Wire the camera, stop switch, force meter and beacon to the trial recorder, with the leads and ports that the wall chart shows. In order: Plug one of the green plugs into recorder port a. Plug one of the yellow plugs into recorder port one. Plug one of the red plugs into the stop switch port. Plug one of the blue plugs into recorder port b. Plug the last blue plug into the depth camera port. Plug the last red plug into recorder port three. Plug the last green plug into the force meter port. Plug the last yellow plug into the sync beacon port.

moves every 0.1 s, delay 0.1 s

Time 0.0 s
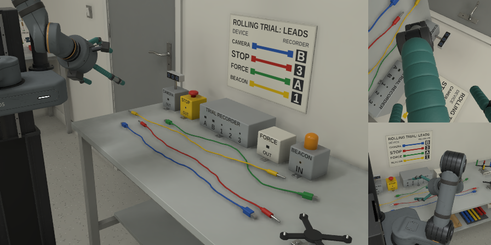C521 R439577568534550579425465555128e380491513

hold
B500500502
B502500507
B504500513
B505500520
B506500527
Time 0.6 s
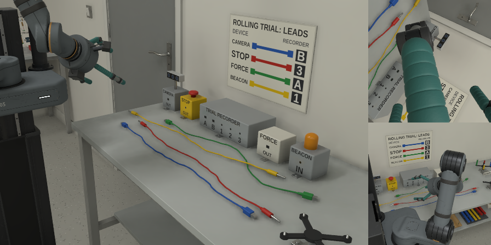C521 R439577569532551580423465553128e382491513

B508500534
B511499540
B513499546
B514499551
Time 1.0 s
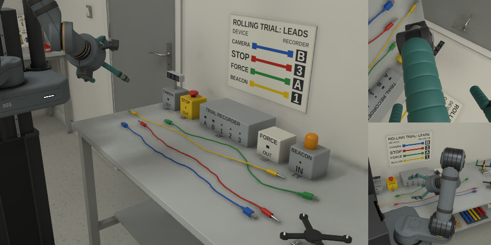C521 R441577577523551583418465545128e391491514

B516497557
B518496562
B520495566
B520494570
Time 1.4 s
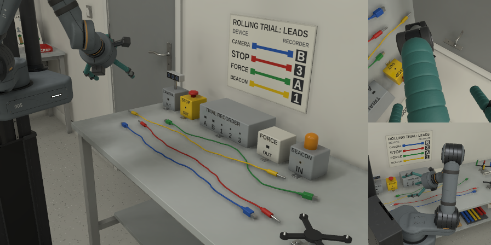C521 R441577587508551586411465529128e404491517

B522493574
B523491576
B523488579
B523486581
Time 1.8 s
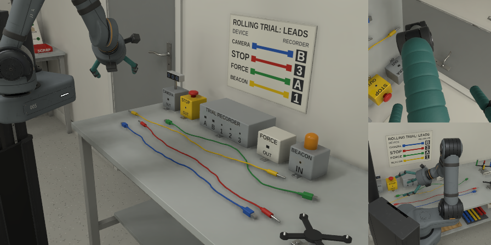C521 R439577598488551585407465508128e418491521

B524485583
B524483584
B522481584
B520480584
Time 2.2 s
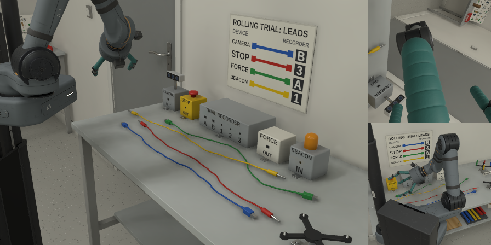C521 R433577606470551581407465488128e428491525

B519480583
B518479582
B515478580
B513478578
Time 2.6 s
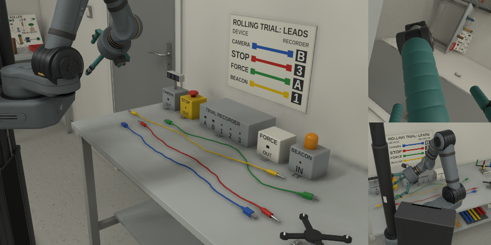C521 R420577611448551569414465462128e438491533

B512479576
B510480572
B507481567
B505482562
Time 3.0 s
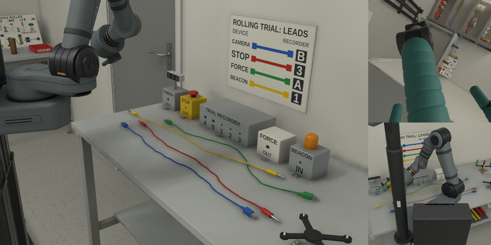C521 R406577611434551556425465444128e441491540

B505484559
B504485554
B502487548
B501489542
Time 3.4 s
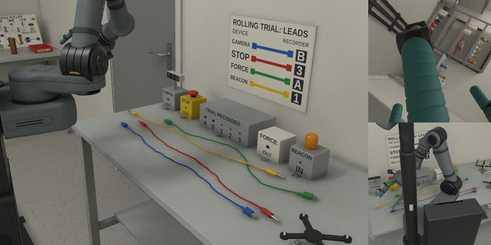C521 R394577609426551544436465432128e441491544

B501491536
B501492530
B500494523
B500496516
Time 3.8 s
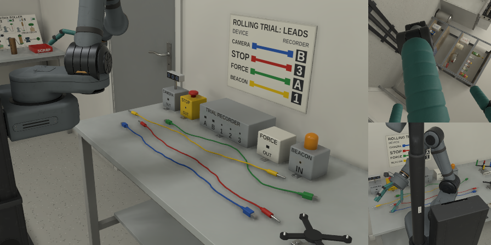C521 R386577607421551536443465426128e440491546

B500498509
hold
hold
hold
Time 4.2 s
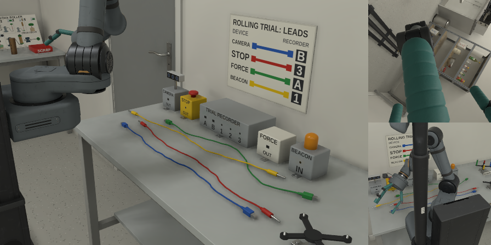C521 R385577606421551534445465424128e440491547

R500503500e500503500
R500510500e500510500
R500518500e500518501
R500524500e500523502
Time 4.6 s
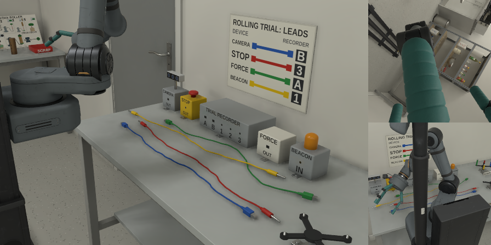C521 R385580606421551534445465424128e440496547

R500527500e500525503
R500526500e500524503
R500523500e500523499
R500516500e499520494
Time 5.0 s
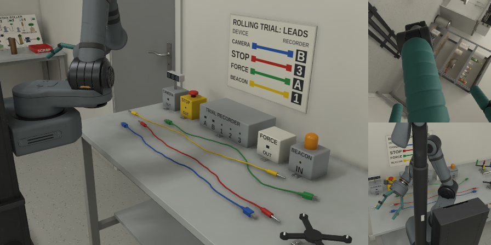C521 R385591606421550534445465424128e440506548

R500507499e499509493
hold
hold
hold
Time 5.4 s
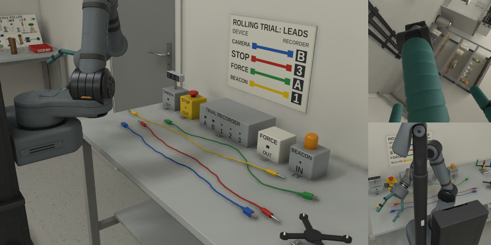C521 R385594606421551534445465424128e440509547

hold
R505501501501499499493
R512502503504497496486
R522503505507494493500
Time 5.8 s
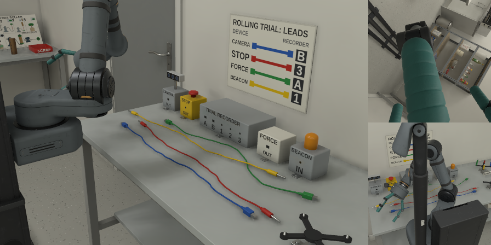C521 R386595606421551534445467423127e440509547

R529504507510491490483
R535505509515489486500
R538507509519487483492
R538507508521487482500
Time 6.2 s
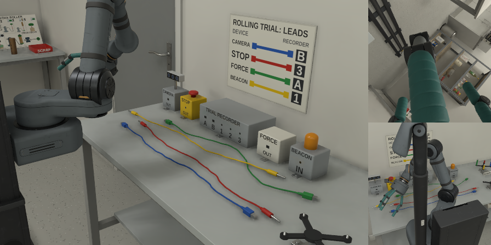C521 R399596609426558533454492412107e445510546

R535506509522488481489
R533506509522489480500
R531506508521489479489
R529506507520488478500
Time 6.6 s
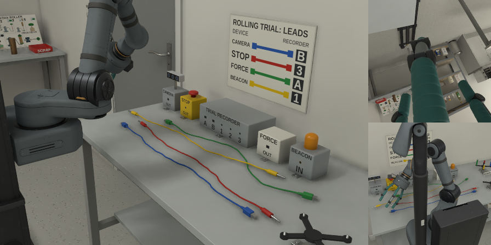C521 R415599613437566541474532409092e446509542

R529506507519488477490
R529506507517488477500
R528506507515487476490
R528507507514485475500
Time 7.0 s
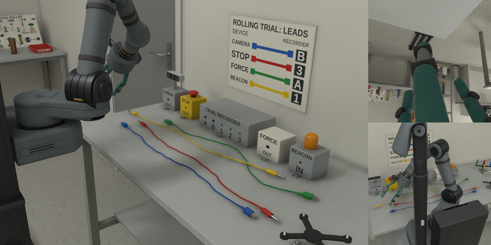C521 R427602616453572550507560420079e446509538

R528508507511484475490
R529508506508483475500
R529508507506482475489
R529509507505481475500
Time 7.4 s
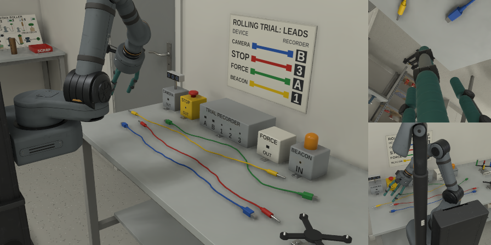C521 R440605619468579552549561438065e446509538

R529509506503480475489
R529509506502479475500
R528509506501479476490
R528510506499479477500
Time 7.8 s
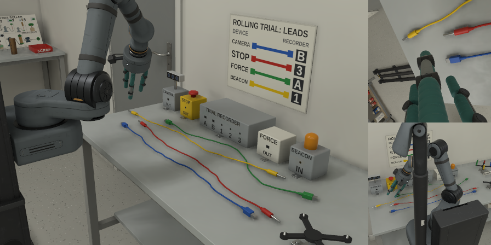C521 R452609622483586549584538462051e447510543

R528511505497478478490
R528512506494476481500
R527514505490475483489
R527515504487475486500
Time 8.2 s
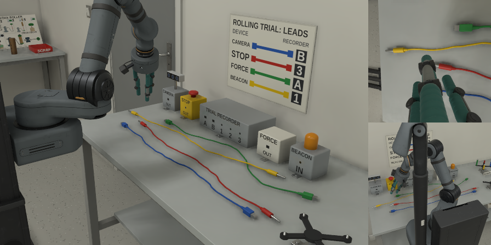C521 R464614624495592540600508494038e450513552

R527516504485475490500
R528517504484474493500
R527519504484475495500
R524520504486478497500
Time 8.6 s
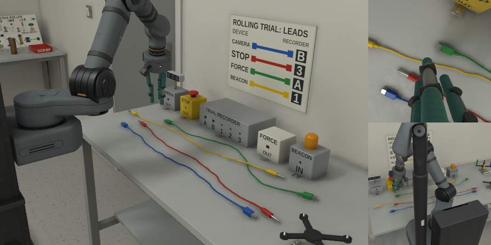C521 R476621626497598517594497533031e458522569

R520520503490483498500
R515516502495491499500
R510512501
R505506501
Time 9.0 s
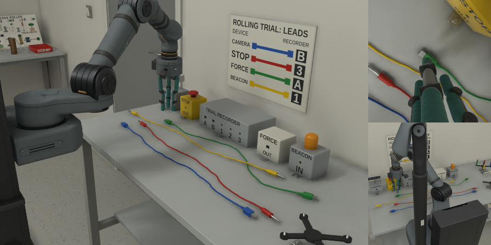C521 R484629628496600504585501552031e462530578

hold
R500500500
hold
R500501500500500500508
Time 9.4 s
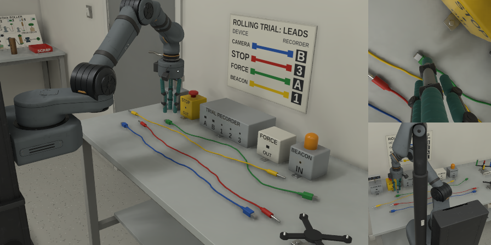C521 R485630628497600504585501552031e463530578

R502508499
R503515497
R504519496
R503519496
